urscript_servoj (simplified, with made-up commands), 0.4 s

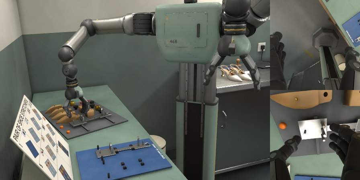R joints 95 95 -118 109 -70 -6 -49, 312 -531 929, -4 3 -100, -88 48 5, 62, tips 0 -40 145, 23 38 147, 0 39 147, -23 39 147. L joints 138 40 -129 110 -73 31 -118, 498 255 1208, 0 0 -100, 0 -100 0, 126, tips 0 76 145, 23 -74 147, 0 -74 147, -23 -74 147. Torso joints 850. Base. Camera 1325 354 1429, -85 -45 -29, -45 89 -4
right: servoj([1.6538, 1.6615, -2.0646, 1.8954, -1.2160, -0.0978, -0.8608])
right: rq_move(130)
right: set_thumb([0.000, -0.040, 0.145])
right: set_index([0.023, 0.038, 0.147])
right: set_middle([0.000, 0.039, 0.147])
right: set_ring([-0.023, 0.039, 0.147])
left: servoj([2.4096, 0.7023, -2.2581, 1.9203, -1.2815, 0.5411, -2.0620])
left: rq_move(0)
left: set_thumb([0.000, 0.076, 0.145])
left: set_index([0.023, -0.074, 0.147])
left: set_middle([0.000, -0.074, 0.147])
left: set_ring([-0.023, -0.074, 0.147])
set_torso([0.850])
set_base([0.000, 0.000, 0.0000])

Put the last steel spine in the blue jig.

right: servoj([1.6437, 1.6483, -2.0720, 1.8905, -1.1990, -0.0982, -0.8636])
right: set_middle([0.000, 0.040, 0.147])
left: servoj([2.4090, 0.7015, -2.2582, 1.9193, -1.2814, 0.5413, -2.0625])
set_base([0.000, 0.000, 0.0005])
